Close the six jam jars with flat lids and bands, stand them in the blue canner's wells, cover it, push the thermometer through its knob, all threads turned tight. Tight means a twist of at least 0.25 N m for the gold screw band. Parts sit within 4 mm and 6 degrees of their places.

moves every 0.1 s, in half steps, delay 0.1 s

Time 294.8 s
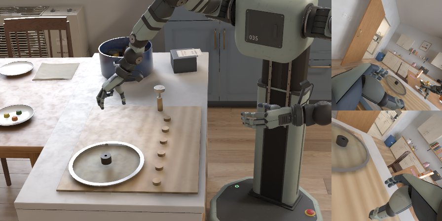C530 R438720645500600500406500467071t512498605i520580606m505581605r492534555e502616649 L555684570429514569570500572071t513502604i517419606m503419606r489418602e637627574

R498514361500480500500
R499514362500480500500
R499512362498480501500
R500514364498480501500
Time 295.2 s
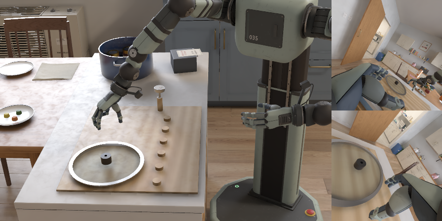C530 R437723616500600500411500454071t512498605i520580606m505581605r492534555e506624644 L555684570429514569570500572071t513502604i517419606m503419606r489418602e637627574

R499516377500482500500
R499518396501484502500
R499518429498490501500
R501514464498494501500
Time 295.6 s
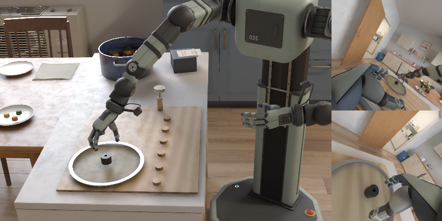C530 R437727593500600500417500444071t512498605i520580606m505581605r492534555e504636642 L555684570429514569570500572071t513502604i517419606m503419606r489418602e637627574

R500506488
R502500499
hold
hold
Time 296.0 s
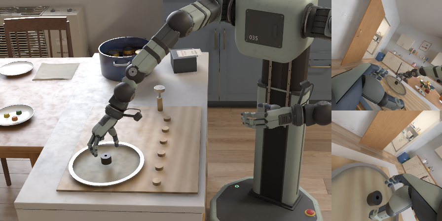C530 R437728591500600500417500443071t512498605i520580606m505581605r492534555e503638642 L555684570429514569570500572071t513502604i517419606m503419606r489418602e637627574

hold
hold
R498498504
hold
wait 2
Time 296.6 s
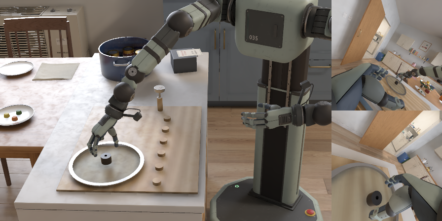C530 R437728591500600500418500443071t512498605i520580606m505581605r492534555e503638642 L555684570429514569570500572071t513502604i517419606m503419606r489418602e637627574

R498512504t500503500i500498500m500496500
R498526504t500504500i500496500m500495500
R498534504t500504500m500495500
R500534504t500504500i500496500m500495500
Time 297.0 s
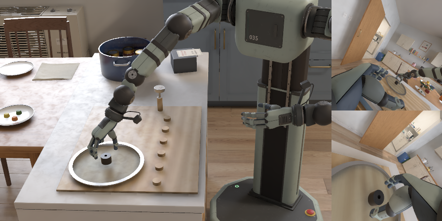C530 R436732592500600500418500443064t512501605i520578606m505577605r492534555e502641642 L555684570429514569570500572071t513502604i517419606m503419606r489418602e637627574

R502526503t500504500i500496500m500495500
R501516502t500504500i500496500m500495500
Rt500504500i500496500m500495500
Rt500504500i500496500m500495500
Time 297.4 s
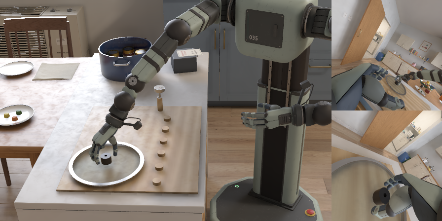C530 R436737592500600500417500444054t512506605i520573606m505571605r492534555e501646643 L555684570429514569570500572071t513502604i517419606m503419606r489418602e637627574

R502498503t500504500i500496500m500495500
Rt500504500i500496500m500495500
Rt500504500i500496500m500495500
Rt500504500i500495500m500495500
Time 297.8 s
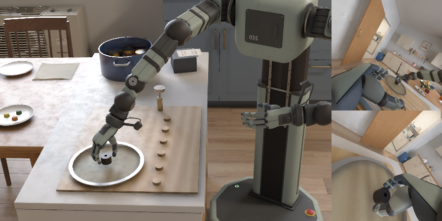C530 R436737592500600500417500444044t512510605i520568606m505565605r492534555e501646643 L555684570429514569570500572071t513502604i517419606m503419606r489418602e637627574

Rt500504500i500495500m500495500
Rt500504500i500495500m500495500
Rt500504500i500494500m500495500
Rt500504500i500494500m500497500
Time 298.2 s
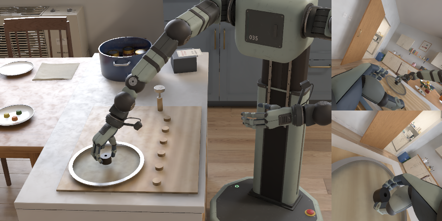C530 R436737592500600500417500444033t512515605i520561606m505560606r492534555e501646643 L555684570429514569570500572071t513502604i517419606m503419606r489418602e637627574

Rt500505500i500494500m500501500
Rt500505500i500494500m500501500
Rt501508499i500496499m500495499
Rt502521494i498489496m500488496r500500498
R499490503t503528490i498485494m499485494
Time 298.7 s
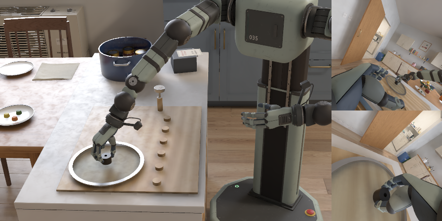C530 R436737592500600500417500444028t513518605i520558606m505559606r492534555e501646643 L555684570429514569570500572071t513502604i517419606m503419606r489418602e637627574

R500476504i498486495r500500497
R500458514t502529489i498483495m499484494
R501444531498502501500t503532487i497482494m500482493r500500498
R502444558t503536485i497480493m500481492r500500498e513440499
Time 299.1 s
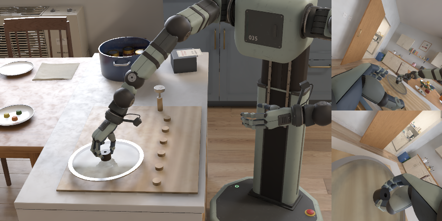C530 R436731594500600500417500444026t513519604i520557605m504558605r492534552e503639642 L555684570429514569570500572071t513502604i517419606m503419606r489418602e637627574

R502454584500504500500t504537483i497479492m500480491r500500498
R501464604500506500500r500500498
R499470617500506500500r500500498
R500474619500506500500
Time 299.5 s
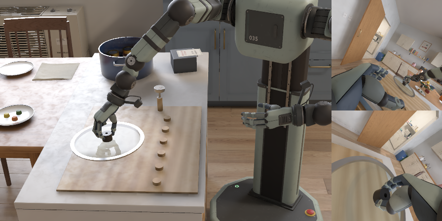C530 R437723614499600500415499447025t513519604i520557605m505558605r492534550e504625644 L555684570429514569570500572071t513502604i517419606m503419606r489418602e637627574

R502474618502506499500
R502472618502506499500t503537483r500501499
R500472619500506500500
R502474618500506500500e474472533
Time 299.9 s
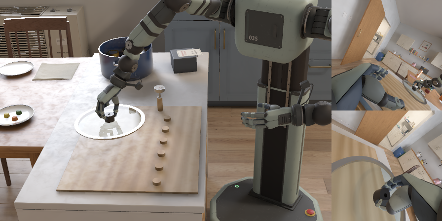C530 R437719639499600500413499450025t513519604i520557605m505558605r492534548e501616651 L555684570429514569570500572071t513502604i517419606m503419606r489418602e637627574

R502474618500506500500e471478536
R501474616500506500500r500501499
R501474616502506499500
R502474618502506499500
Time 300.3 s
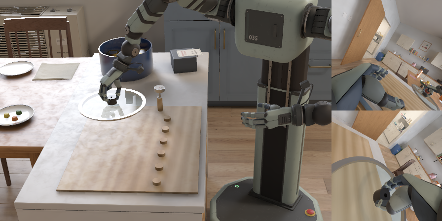C530 R437714663499600500411500454025t512519604i520556605m505558605r492535547e494611660 L555684570429514569570500572071t513502604i517419606m503419606r489418602e637627574

R504474617500506500500
R505474618500506500500
R504472617500506500500
R504472617500506500500
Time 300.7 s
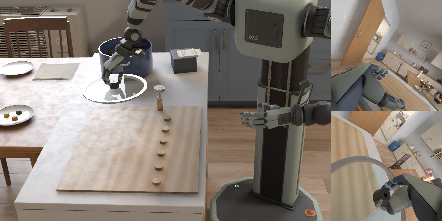C530 R437709687500600500409500458025t512519604i520556605m505558605r492536547e486606676 L555684570429514569570500572071t513502604i517419606m503419606r489418602e637627574

R504474617500506500500
R504474617502506499500
R504474617500506500500e480502572
R504476617500506500500e483506573
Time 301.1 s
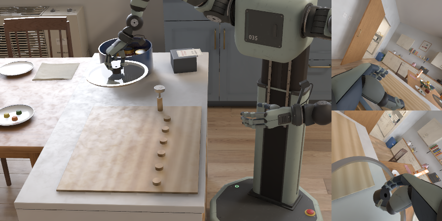C530 R438705712500600500407500462025t512519604i520556605m505558605r492536547e481605693 L555684571429514569570500572071t513502604i517419606m503419606r489418602e637627574

R504480617500506500500
R505482618500506500500
R505486618500506500500
R505490618500506500500
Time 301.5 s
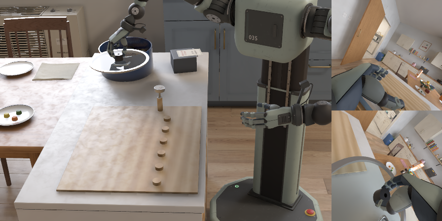C530 R438702737500600499406500466025t512519604i520556605m505558605r492536547e478607711 L555684571429514569570500572071t513502604i517419606m503419606r489418602e637627574

R504492617500508500500
R504492617501508502500
R504490617501506502500
R505490615500506500500
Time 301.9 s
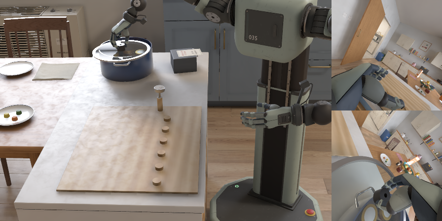C530 R438702761500600499404500471025t512519604i520556605m505558605r492536547e478614728 L555684571429514569570500572071t513502604i517419606m503419606r489418602e637627574

R505492615500506500500
R504498602501506502500
R505502585e511560557
R503504556503502501500e504554540
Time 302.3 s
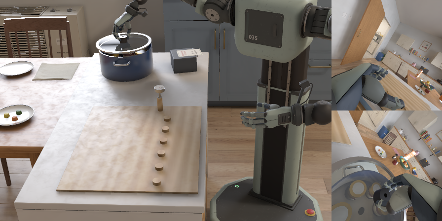C530 R439702783500600499403500475025t512519604i520556605m505558605r492536547e481626743 L555684571429514569570500572071t513502604i517419606m503419606r489418602e637627574

R504506528e501536521
hold
R504494502
hold
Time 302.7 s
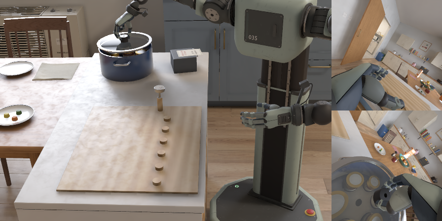C530 R439704787500600500403500475025t512519604i520556605m505558605r492536547e481631745 L555684571429514569570500572071t513502604i517419606m503419606r489418602e637627574

hold
hold
hold
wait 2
R506494498
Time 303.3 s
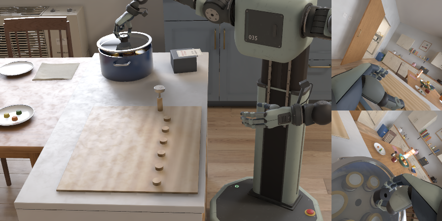C530 R439704787500600500403500475025t512519604i520556605m505558605r492536547e481631745 L555684571429514569570500572071t513502604i517419606m503419606r489418602e637627574

R508494497
hold
hold
hold
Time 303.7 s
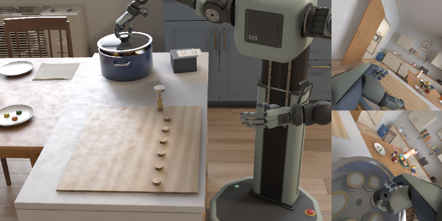C530 R439704786500600500403500475025t512519604i520556605m505558605r492536547e481630745 L555684571429514569570500572071t513502604i517419606m503419606r489418602e637627574

R503498498
R504506495502500503500
R504514495
R503518498
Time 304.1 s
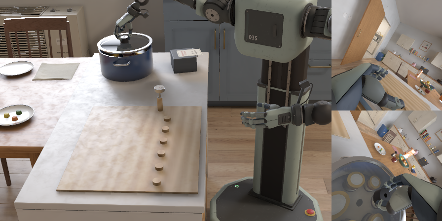C530 R439706786499600501403499475025t512519604i520556605m505558605r492536547e481630744 L555684571429514569570500572071t513502604i517419606m503419606r489418602e637627574

R503516501
R503512501
hold
R504498500
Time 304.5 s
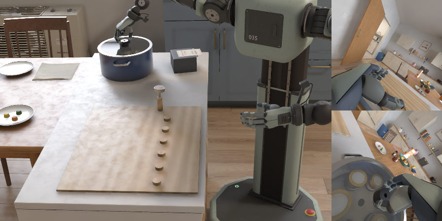C530 R439709786499600501403499475025t512519604i520556605m505558605r492536547e481632745 L555684571429514569570500572071t513502604i517419606m503419606r489418602e637627574

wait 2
R503500501t503529489i498485495m500484493r500501500
Rt501511498i499495499m500494498r500501500
Rt500499500i500501500m500501500r500499500
R504498502r500499500
Ri500501500m500501500
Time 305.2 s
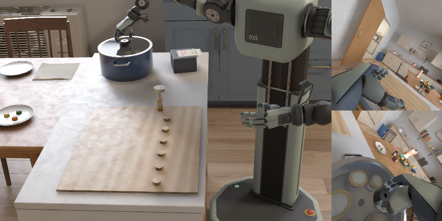C530 R439709786499600501403499475030t512517605i520558605m505560606r492535547e481632745 L555684571429514569570500572071t513502604i517419606m503419606r489418602e636627574

Rt500500499
Rt500498500i500502500m500502500
Rt500494500i500507500m500506500r500499502
Rt501492500i500511499m500511499r500499504
Rt501492500i500512500m500511500r500499506
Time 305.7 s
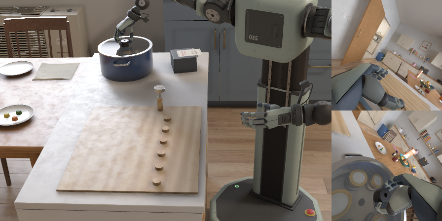C530 R439710786499600501403499475041t512512604i520565605m505566606r492534549e481632745 L555684571429514569570500572071t513502604i517419606m503419606r489418602e636627574

Rt501492500i500511500m501510500
Rt500493500r500500504
hold
Rt500498500
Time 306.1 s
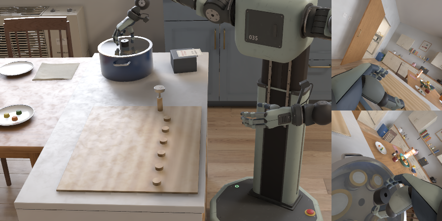C530 R439710786499600501403499475060t512503604i520576605m506576606r492534555e481632745 L555684571429514569570500572071t513502604i517419606m503419606r489418602e636627574

Rr500500501
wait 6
R503490501
R503480498
R509468487500496500500
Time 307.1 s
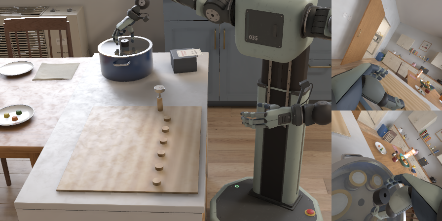C530 R439708786499600501403499475060t513503604i520576605m506576606r492534555e481631745 L555684571429514569570500572071t513502604i517419606m503419606r489418602e636627574

R514464474500488500500
R526472445500476500500
R540486417500464500500
R549498395500454500500e503442467
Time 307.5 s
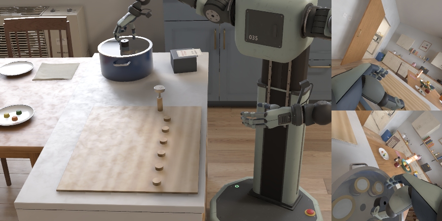C530 R444703775499600502408499460060t513503604i520576605m506576606r492534555e480624739 L555684571429514569570500572071t513502604i517419606m503419606r489418602e636627574

R552506385500448500500e513434472
R553508380499444498500e515436471
R556508376499444498500e511446465
R554508377499444498500e503460453
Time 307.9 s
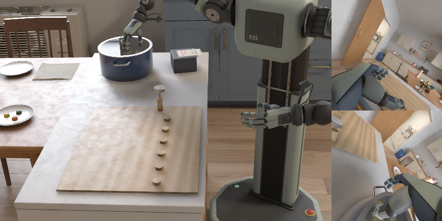C530 R454704750498600501431499428060t513503604i520576605m506576606r492534555e482611732 L555684571429514569570500572071t513502604i517419606m503419606r489418602e636627574

R554508377499446498500
R554508377501446497500
R554508377501444497500
R553510380499446498500
